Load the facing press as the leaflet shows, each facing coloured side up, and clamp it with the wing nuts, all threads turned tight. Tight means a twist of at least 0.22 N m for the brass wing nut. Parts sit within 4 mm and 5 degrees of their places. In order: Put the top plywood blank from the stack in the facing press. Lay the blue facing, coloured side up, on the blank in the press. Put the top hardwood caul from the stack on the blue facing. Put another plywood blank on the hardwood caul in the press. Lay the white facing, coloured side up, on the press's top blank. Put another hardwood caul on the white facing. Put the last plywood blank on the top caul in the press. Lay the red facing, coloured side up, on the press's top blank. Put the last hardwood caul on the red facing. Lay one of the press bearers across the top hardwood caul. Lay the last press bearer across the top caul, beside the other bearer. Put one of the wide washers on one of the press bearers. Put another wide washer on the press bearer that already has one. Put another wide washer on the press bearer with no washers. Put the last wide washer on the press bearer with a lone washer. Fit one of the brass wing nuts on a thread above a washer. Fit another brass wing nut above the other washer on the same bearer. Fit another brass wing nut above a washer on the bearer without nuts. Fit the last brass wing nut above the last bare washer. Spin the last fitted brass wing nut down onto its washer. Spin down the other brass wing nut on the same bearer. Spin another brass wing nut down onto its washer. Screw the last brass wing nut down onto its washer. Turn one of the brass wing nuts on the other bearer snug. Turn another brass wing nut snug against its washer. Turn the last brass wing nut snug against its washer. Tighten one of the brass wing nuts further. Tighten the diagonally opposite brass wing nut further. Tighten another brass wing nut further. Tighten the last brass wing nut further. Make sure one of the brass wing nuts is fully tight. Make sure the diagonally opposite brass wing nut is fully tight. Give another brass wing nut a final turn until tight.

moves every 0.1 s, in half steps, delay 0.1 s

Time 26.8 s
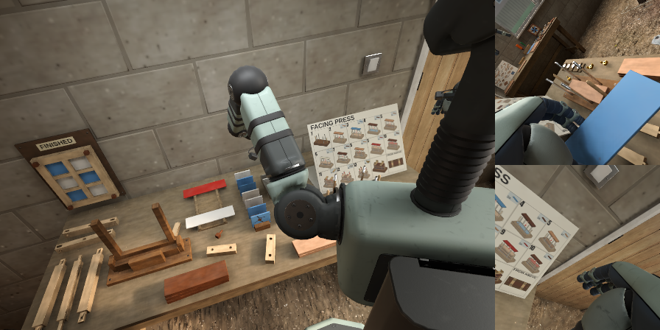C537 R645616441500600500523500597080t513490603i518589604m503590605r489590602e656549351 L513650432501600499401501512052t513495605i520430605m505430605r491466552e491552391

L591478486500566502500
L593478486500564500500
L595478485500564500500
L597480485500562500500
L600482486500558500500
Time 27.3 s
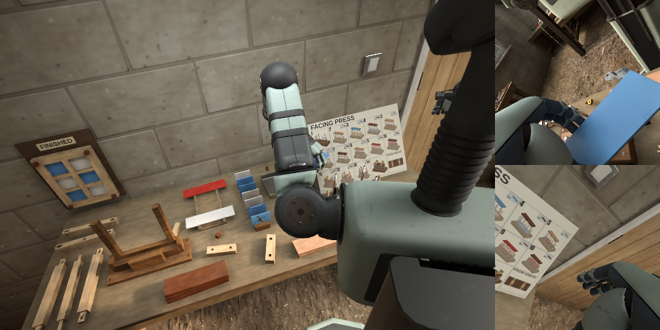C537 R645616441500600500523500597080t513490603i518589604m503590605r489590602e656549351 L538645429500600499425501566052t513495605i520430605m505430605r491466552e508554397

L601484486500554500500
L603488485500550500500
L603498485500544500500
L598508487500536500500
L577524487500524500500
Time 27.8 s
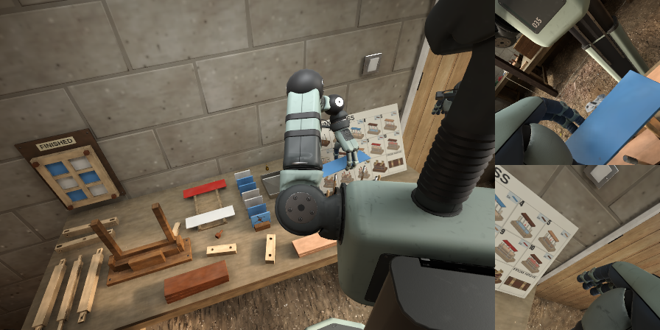C537 R645616441500600500523500597080t513490603i518589604m503590605r489590602e656549351 L566643426499600499462501593052t513495605i520430605m505430605r491466552e524561402

L551536490500514500500
L525538494500508500500
L507534496
L500520498t501496500i499503500m500502500r500499499
L498506499
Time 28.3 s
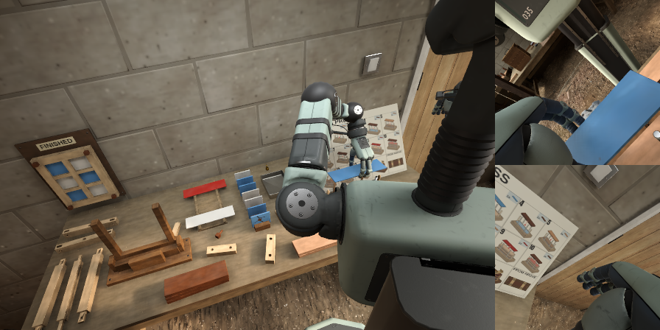C537 R645616441500600500523500597080t513490603i518589604m503590605r489590602e656549351 L576651425498600498472501596052t513495605i520430605m505430605r491466551e534571405

hold
hold
hold
hold
L493500498
hold
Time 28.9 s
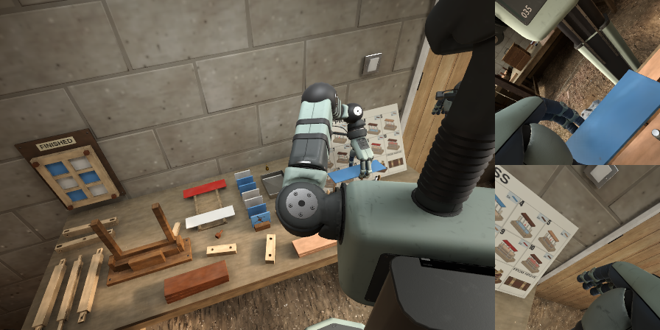C537 R645616441500600500523500597080t513490603i518589604m503590605r489590602e656549351 L576652425498600498472501596052t513495605i520431605m505431605r491465551e534572405

hold
hold
L499506496498500499500
L499514494495500497500
L499516496
L500512498
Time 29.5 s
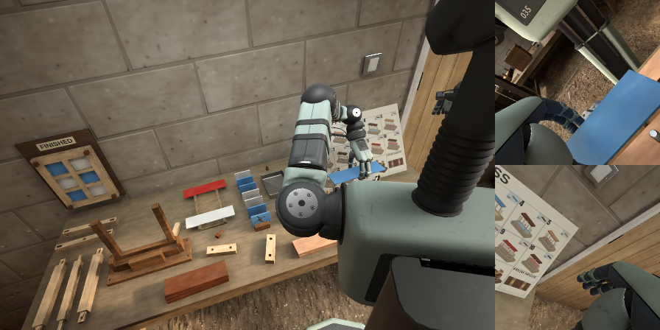C537 R645616441500600500523500597080t513490603i518589604m503590605r489590602e656549351 L576653425499600497472503596052t513495605i520431605m505431605r491465551e534573406

L500512498
L499512496
L497514497t499495500i500502500m500501500
L497512497
L498508499
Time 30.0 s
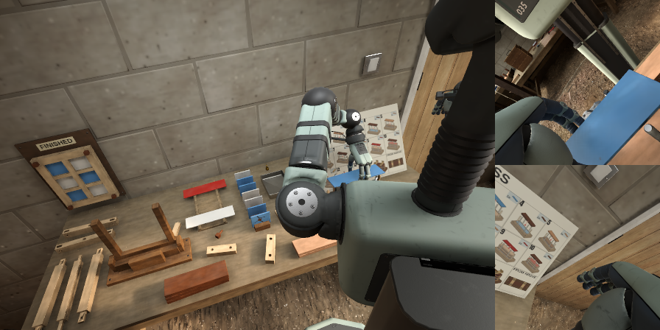C537 R645616441500600500523500597080t513490603i518589604m503590605r489590602e656549351 L576657425500600496472503596052t513495605i520431605m505430606r491465551e535575406

hold
hold
L497498497
L497500497
L497510497500498498500
L497524497500496498500
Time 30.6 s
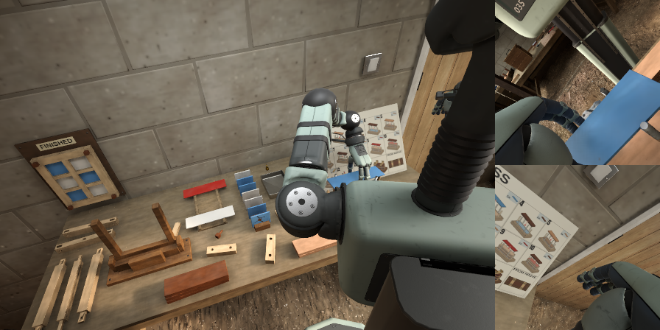C537 R645616441500600500523500597080t513490603i518589604m503590605r489590602e656549351 L576658425500600496472503596052t512495604i520431605m505430606r491465551e535576406

L497538497
L500546498
L500542498
L500528498
L497514497
